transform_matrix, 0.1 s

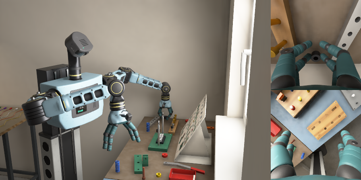R 513 -198 1062, 16 -6 -98, -34 -94 0, 112, tips 19 -66 131, 19 66 131, -19 66 131, -19 -66 131. L 167 713 816, -2 5 -100, -93 -36 0, 15, tips 18 16 131, 19 -16 131, -19 -18 132, -19 19 132. Base. Camera 1229 -1064 1581, -58 77 -26, 81 59 -2
right matrix: 0.925 -0.343 0.162 0.513 -0.338 -0.939 -0.062 -0.198 0.174 0.003 -0.985 1.062; gripper: 0.112; thumb: 0.019 -0.066 0.131; index: 0.019 0.066 0.131; middle: -0.019 0.066 0.131; ring: -0.019 -0.066 0.131
left matrix: 0.362 -0.932 -0.018 0.167 -0.931 -0.362 0.046 0.713 -0.050 0.000 -0.999 0.816; gripper: 0.015; thumb: 0.018 0.016 0.131; index: 0.019 -0.016 0.131; middle: -0.019 -0.018 0.132; ring: -0.019 0.019 0.132
base: 0.000 0.000 0.000

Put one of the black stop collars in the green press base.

right matrix: 0.925 -0.343 0.163 0.513 -0.338 -0.939 -0.061 -0.198 0.174 0.001 -0.985 1.062
left matrix: 0.361 -0.932 -0.018 0.165 -0.931 -0.362 0.047 0.711 -0.050 0.000 -0.999 0.813; gripper: 0.016; middle: -0.019 -0.009 0.129; ring: -0.019 0.010 0.129
